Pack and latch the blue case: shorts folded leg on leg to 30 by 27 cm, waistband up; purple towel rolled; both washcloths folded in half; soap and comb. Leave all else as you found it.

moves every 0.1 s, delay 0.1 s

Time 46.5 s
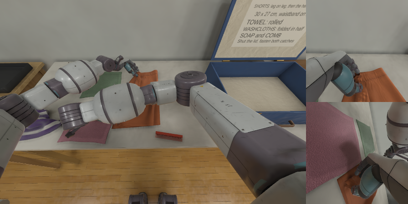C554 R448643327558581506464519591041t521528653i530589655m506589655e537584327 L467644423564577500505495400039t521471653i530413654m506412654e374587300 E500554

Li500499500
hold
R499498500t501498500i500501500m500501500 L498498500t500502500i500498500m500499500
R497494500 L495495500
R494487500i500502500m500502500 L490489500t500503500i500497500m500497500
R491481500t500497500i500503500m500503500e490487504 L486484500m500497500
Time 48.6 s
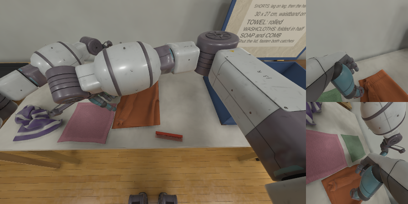C554 R451611331540592505457514589058t521519653i530597655m505597655e549553336 L454622422550587497489503401057t521481653i530404654m506403655e366574299 E500554

R519483509499500506500e533481501 L498490498502504505500
R520484509498500506500e536492499 L499491497502504505500
R522485510498499506500e538496497 L499491498502505505500
R524485512499499506500t500499500i500501500m500501500 L499490498502505505500t500501500
R527486511499499506500 L499492497501505505500
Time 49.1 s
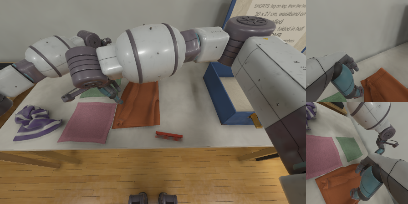C554 R460602335530595504455511589058t521519653i530597655m505597655e566544336 L453617421542591497482505402058t521481653i530403654m506402655e365570299 E500554

R528486512499500505500 L499492497501504504500
R530487512499500505500 L499493496502504504500
R531488513499500506500t500499500e547498487 L499493496502504505500i500499500m500499500
R534489514499499506500e550498484 L499493496502505505500
R536490514499499506500e551499481 L500493497502505505500
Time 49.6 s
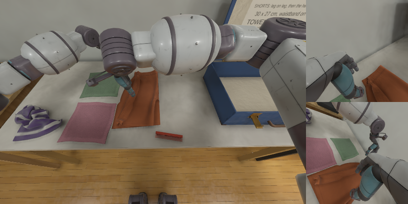C554 R475596341520598503453507588059t521518653i530598655m505598655e588543332 L452613419534594497474506404059t521482653i530402654m505402655e364568300 E500554

R539492514499499506500e552502477 L500496496502504505500
R540491515499500506500i500501500m500501500e551501475 L500495496502504505500t500501500
R542492516499500505500e552502472 L500496496502504505500
R544494516499500505500e553503468 L500497495501505505500
R547494517499499506500e552502463 L500496496502505505500
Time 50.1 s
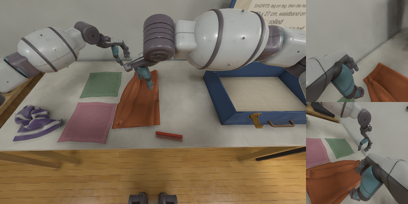C554 R494592348511599502451504587061t521518653i530598655m505599655e614543320 L452611417525597498466507406060t521482653i530402654m505402655e363565300 E500554

R547497517499499506500t500499500e550503462 L501498495502504504500i500499500m500499500
R546498516499500506500e544503462 L502499495502504504500
R539498514499500504500 L501498496501503504500
R531498511499500503500 L500498498501502503500
R520501507500500502500 L500502498500502502500
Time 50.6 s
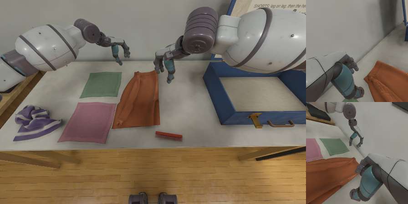C554 R517590356501600500450501587061t521517653i530599655m505599655e639545300 L452610415518598500459508409061t521483653i530401654m505401655e363563300 E500554

R510501503500500501500
R502500501
hold
hold
R500500501501499501500 L501500498500499500500t500501500i499499500m500499500
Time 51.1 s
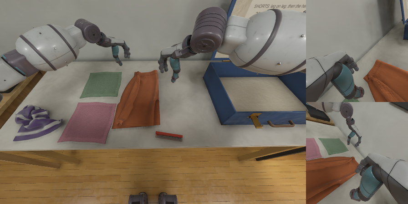C554 R519590357500600500450500587061t521517653i530599655m505599655e642545297 L452610414517599500458507410061t521483653i530401654m505401655e363563300 E500554

R501500502501497501500t500501500m500499500 L504500495t500502500
R501501503501495502500t501504500i500497500m500498500 L507500492500499501500t500503500i500497500m500498500
R501502504502494503500t500502500i500498500 L509500490500498501500t500502500i500499500m500499500
R500503504502494504500t500503500i500498500 L510501489500498501500t500504500i500496500m500497500
R500504504502493504500t500508499i500495499m500496499 L511502487500498501500t500501500i500499500m500499500
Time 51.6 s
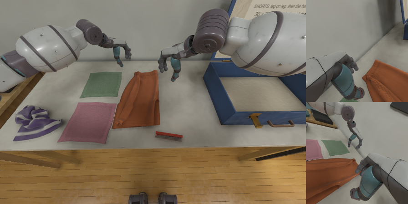C554 R519591358497600502444496583057t521519653i530597655m505597655e643546296 L455610411516599500460507409066t521485653i530399654m505399655e363563299 E500554

R500504505503492504500t500500499i500499500m500499500 L511503487500498502500t500504500i500496500m500496500
R500505505503492504500t500505500i500495500m500497500 L511503487500497502500t500501500i500499500m500499500e499498500
R500506505503492504500t500499500i500499500m500499500 L511503488500497502500t500504500i500496500m500496500
R499507505503492504500t500503501i500498500 L510503488t500501500i500499500m500499500
R499507505503492504500t501510499i500494499m500496499e504503494 L510504488500498501500t500504500i500496500m500496500
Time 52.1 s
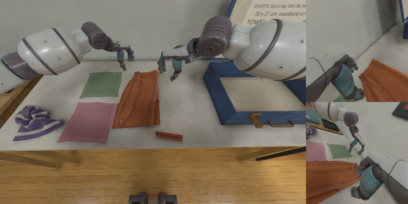C554 R519593361490599506434489574049t521524653i530592655m505594654e646549292 L460611405513599501464506407073t521489653i530395654m505395654e362563299 E500554

R498508505502493505500t500501500i500498500m500497500e504503494 L509505488499498502500t500501500i500499500m500499500
R498509505502493505500t500502500i500498500m500499500 L509506489499497502500t500504500i500496500m500496500
R499511505503492504500t500504500i500497500m500498500 L509506489t500501500i500499500m500499500
R499511504503492504500t500499500i500499500m500498500 L509507489500498501500t501505500i500496500m500496500
R498511504503492504500t500502500i500498500 L509506489500498502500t501501500i500499500m501499500
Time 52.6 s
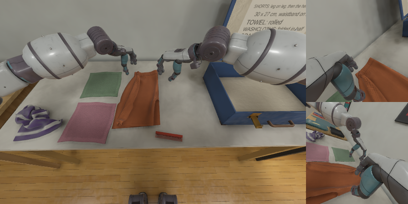C554 R517597363482598509425481564039t522530653i530588654m506591654e647552289 L464615399511599501467505406080t521492653i530392655m505392654e362564299 E500554

R498512504502492504500t499498500i500500501 L509506489500497502500t500505500i500496500m501496500
R498512504503492504500t500501500i500499500m500497500 L509507490500497502500t500501500i500499500m500499500
R498512505503493504500t500503500i500498500m500499500 L508507490t500505500i500496500m500495500
R497513504503493504500t501509499i500494499m500497500 L508508490500498502500t500501500i500499500m500498500
R497513504502492504500t500501500i500498500 L507508490500498502500t500504500i500495500m500495500
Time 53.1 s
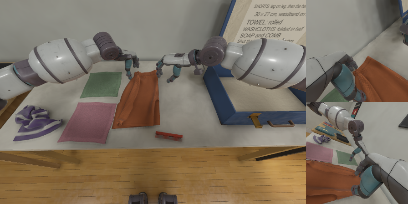C554 R516603366474596510419473552036t522531653i530586654m506588654e648556288 L469618394508600502471504404089t521497653i530387655m506387655e363567299 E500554

R497514504502492504500t500501500i500499500m500499500 L507508491500497501500t500502500i500498500m500499500
R497514504503492504500t500507499i500494499m500497500e497509501 L506509491500497501500t500505500i500495500m500496500
R496515504503492504500t499501500i500498500e497510501 L507509491500498502500t500502500i500499500m500498500
R496515504503493504500t499498500i500501500m500499500 L506509491499498502500t500504500i500496500m500495500
R496515504502493504500t500502500i500499500m500499500 L506509491499498502500t500501500i500498500m500498500
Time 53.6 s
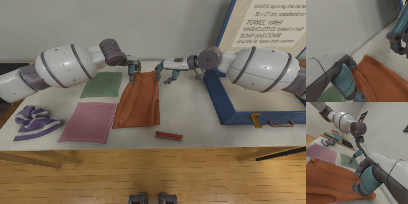C554 R514610368466594510415465538025t522537652i530580654m506584654e647561288 L472622389505600502475504403098t521501653i530383655m506383655e365570300 E500554

R496515504502492504500t500498501i500500501 L506510491500498501500t500505500i500495500m500495500e503502503
R496516503503492504500t500502501i500497501m500496501 L506510491500498502500t500502500i500498500m500498500
R496516503503492504500m500496500 L504510492500497502500t500505500i500496500m500495500
R496515503503492504500t500503500i500497500m500495500 L505509492500497502500t500502500i500498500m500498500
R496516503502492504500t500505499i500495499m500498499 L504510492t500504500i500495500m500495500
